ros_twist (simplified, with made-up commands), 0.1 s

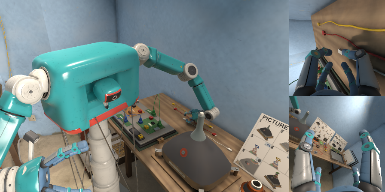R 439 -319 454, 53 84 -7, 85 -53 1, 126, tips 0 -73 123, 72 0 123, 0 72 123, -72 0 123. L 203 591 36, -81 19 -56, 54 60 -59, 36, tips 0 25 123, 24 0 123, 0 -24 123, -25 0 123. Base. Camera 742 -454 801, -59 65 -47, 74 67 0

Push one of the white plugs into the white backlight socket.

right_twist: {linear: {x: 0.000, y: 0.000, z: 0.000}, angular: {x: 0.00, y: 0.00, z: 0.00}}
right_gripper: {position: 0.126}
right_thumb: {thumb_x: 0.000, thumb_y: 0.000, thumb_z: 0.000}
right_index: {index_x: 0.000, index_y: 0.000, index_z: 0.000}
right_middle: {middle_x: 0.000, middle_y: 0.000, middle_z: 0.000}
right_ring: {ring_x: 0.000, ring_y: 0.000, ring_z: 0.000}
left_twist: {linear: {x: -0.095, y: 0.013, z: -0.048}, angular: {x: 0.00, y: 0.00, z: 0.08}}
left_gripper: {position: 0.036}
left_thumb: {thumb_x: 0.000, thumb_y: 0.000, thumb_z: 0.000}
left_index: {index_x: 0.000, index_y: 0.000, index_z: 0.000}
left_middle: {middle_x: 0.000, middle_y: 0.000, middle_z: 0.000}
left_ring: {ring_x: 0.000, ring_y: 0.000, ring_z: 0.000}
cmd_vel: {linear: {x: 0.000, y: 0.000}, angular: {z: 0.00}}
